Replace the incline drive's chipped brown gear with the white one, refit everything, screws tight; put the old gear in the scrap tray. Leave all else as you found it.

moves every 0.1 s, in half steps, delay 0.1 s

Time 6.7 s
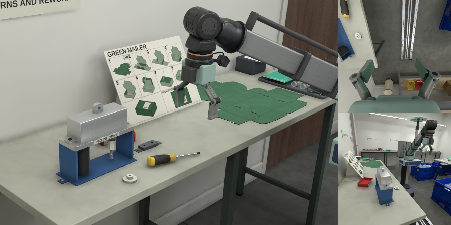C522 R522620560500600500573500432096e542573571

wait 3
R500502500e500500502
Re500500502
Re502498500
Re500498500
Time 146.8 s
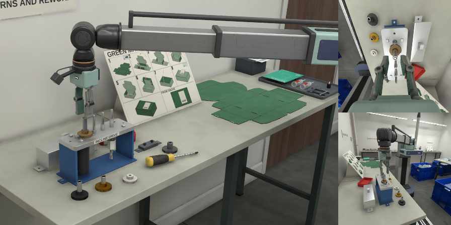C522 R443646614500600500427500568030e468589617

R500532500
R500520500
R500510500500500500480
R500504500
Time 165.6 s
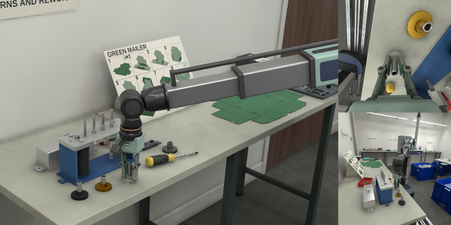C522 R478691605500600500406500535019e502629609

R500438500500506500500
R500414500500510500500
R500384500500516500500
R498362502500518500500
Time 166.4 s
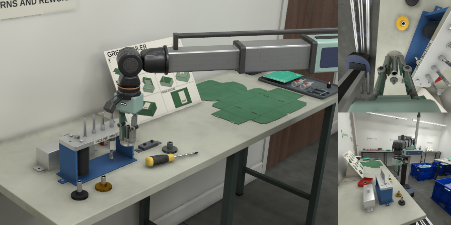C522 R475657606500600500412500548019e501602610

R388404530500520500500
R383428531500522500500
R390450531500522500500
R401470527500520500500
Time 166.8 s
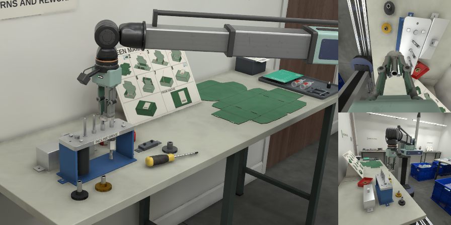C522 R458641611500600500418500558019e485586613

R418492520500520500500
R438510516500518500500
R461522510
R480524506500508500500
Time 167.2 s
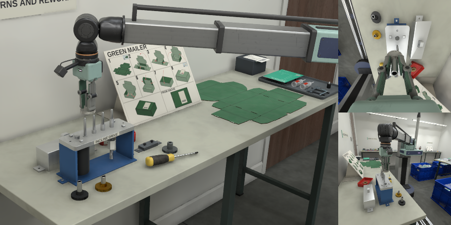C522 R445639614500600500425501566019e470583617

R493518503
hold
hold
hold
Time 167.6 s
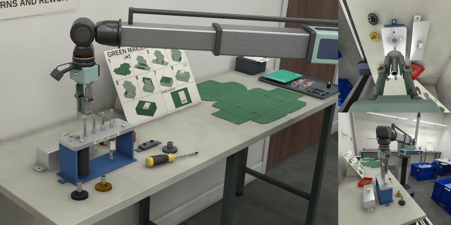C522 R443642615500600500427501568019e468586617

hold
R500508500
R500516500
R498522500
R498524500
R500530500
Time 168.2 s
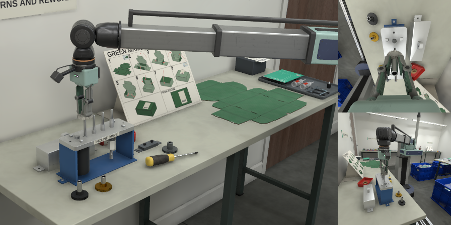C522 R443644615500600500427501568019e468588617

R500540500
R500546500
R500548500
R500550500
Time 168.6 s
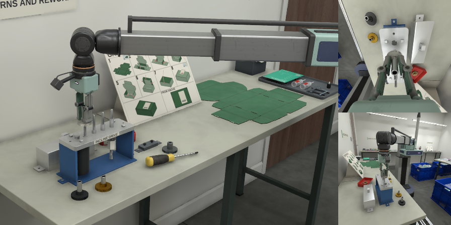C522 R443650615500600500427501568019e468593617

R500548500
R500536500
R500524500
R500514500
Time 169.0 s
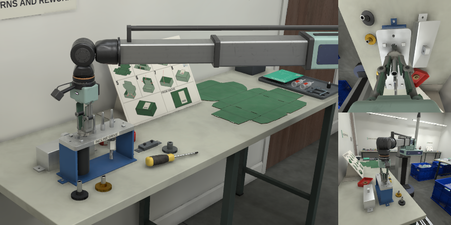C522 R443657615500600500427501568019e468600617

hold
hold
R500502500500500500514
hold
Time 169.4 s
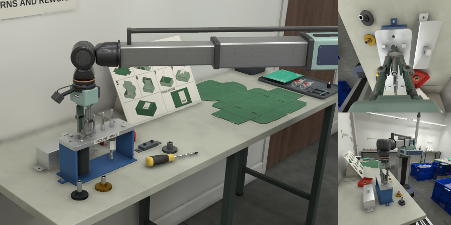C522 R443659615500600500427500568019e468601617

hold
hold
R500498500
R500486500
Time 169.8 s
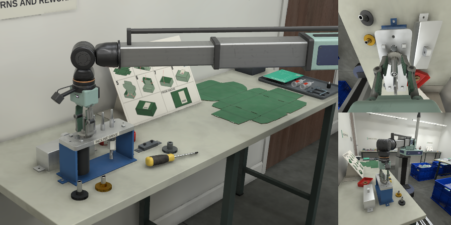C522 R443659615500600500427500568034e468602617

R500468500
R500442500
R500420500500500500503
R500396498
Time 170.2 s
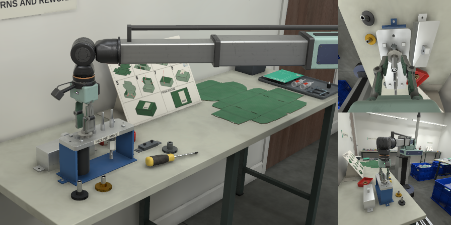C522 R443655615500600500427500568034e468598617

R500382492
R501398474
R502434451
R503494423
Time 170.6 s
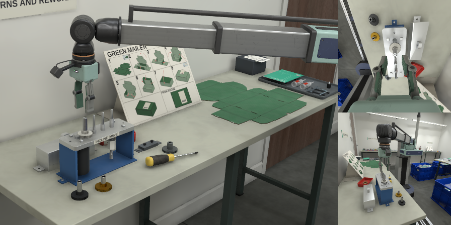C522 R443638613500600500427500568037e468583616

R504550401
R504592389
R504616389
R505628397
